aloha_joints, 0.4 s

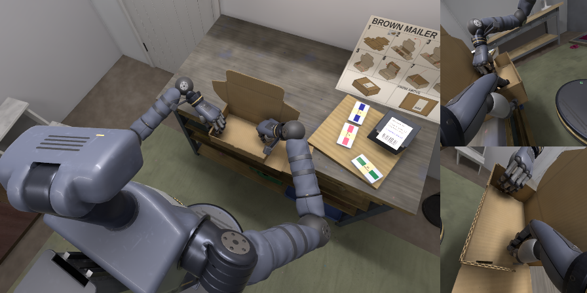R joints 37 32 -41 94 68 -72 -35, 527 -114 817, 2 -1 -100, 33 95 0, 0, tips 10 41 124, 20 44 123, 4 53 125, -13 51 121, -28 52 109. L joints 30 22 -24 88 82 -95 -52, 458 94 834, -25 -21 -94, -2 98 -21, 6, tips 15 -45 120, 20 -63 124, 4 -70 122, -13 -73 121, -27 -78 110. Torso joints 670. Base. Camera 94 -258 1722, 32 29 -90, 49 -86 -11
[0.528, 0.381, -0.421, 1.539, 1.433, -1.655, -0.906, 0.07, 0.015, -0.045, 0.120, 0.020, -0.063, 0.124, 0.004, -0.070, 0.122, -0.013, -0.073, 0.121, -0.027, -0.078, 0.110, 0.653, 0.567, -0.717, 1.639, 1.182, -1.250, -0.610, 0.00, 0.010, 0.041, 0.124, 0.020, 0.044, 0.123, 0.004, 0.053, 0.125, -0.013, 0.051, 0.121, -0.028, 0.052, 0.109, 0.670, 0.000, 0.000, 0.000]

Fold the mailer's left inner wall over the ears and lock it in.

[0.576, 0.346, -0.445, 1.448, 1.453, -1.693, -0.862, 0.00, 0.019, -0.054, 0.117, 0.020, -0.058, 0.122, 0.004, -0.074, 0.124, -0.013, -0.071, 0.121, -0.028, -0.079, 0.110, 0.639, 0.557, -0.722, 1.596, 1.191, -1.230, -0.645, 0.00, 0.016, 0.057, 0.118, 0.020, 0.040, 0.122, 0.005, 0.048, 0.123, -0.013, 0.049, 0.121, -0.028, 0.052, 0.109, 0.669, 0.000, 0.000, 0.000]
